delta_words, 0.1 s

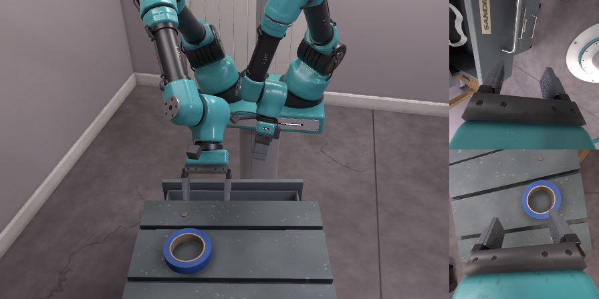R -61 688 674, -3 73 -68, -100 0 5, 82. L 84 851 1015, -22 87 -45, 3 46 89, 67. Camera 992, -2 63 77, 100 3 0

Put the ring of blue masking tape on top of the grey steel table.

done
